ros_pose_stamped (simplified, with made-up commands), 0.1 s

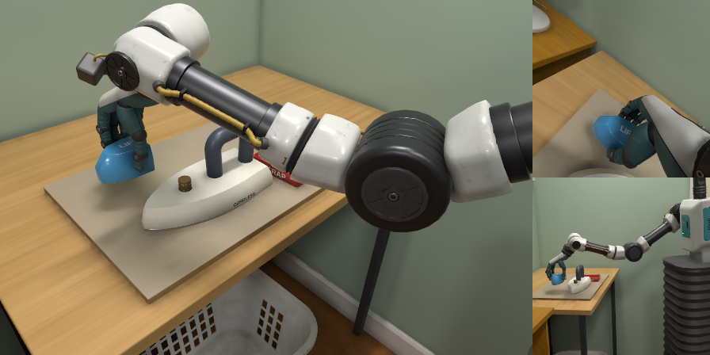R 705 -263 92, 3 10 -100, 94 -33 -1, 50, tips 15 12 124, 21 77 125, 4 78 125, -13 77 122, -27 73 109. Base. Camera 313 171 431, 28 -78 -56, -93 -36 4
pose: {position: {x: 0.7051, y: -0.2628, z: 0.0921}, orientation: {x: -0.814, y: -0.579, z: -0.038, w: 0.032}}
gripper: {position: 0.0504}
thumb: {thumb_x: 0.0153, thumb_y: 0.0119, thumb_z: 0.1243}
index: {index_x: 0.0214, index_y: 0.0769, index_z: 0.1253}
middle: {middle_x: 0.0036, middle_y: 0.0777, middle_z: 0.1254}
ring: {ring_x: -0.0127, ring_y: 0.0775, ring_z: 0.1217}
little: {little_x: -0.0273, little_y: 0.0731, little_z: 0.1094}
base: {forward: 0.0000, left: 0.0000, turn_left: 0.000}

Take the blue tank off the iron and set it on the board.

pose: {position: {x: 0.7238, y: -0.2606, z: 0.0618}, orientation: {x: -0.813, y: -0.581, z: -0.041, w: 0.029}}
gripper: {position: 0.0348}
thumb: {thumb_x: 0.0157, thumb_y: 0.0470, thumb_z: 0.1163}
index: {index_x: 0.0204, index_y: 0.0599, index_z: 0.1218}
middle: {middle_x: 0.0046, middle_y: 0.0662, middle_z: 0.1230}
ring: {ring_x: -0.0117, ring_y: 0.0730, ring_z: 0.1207}
little: {little_x: -0.0273, little_y: 0.0730, little_z: 0.1094}
base: {forward: -0.0001, left: 0.0000, turn_left: 0.000}
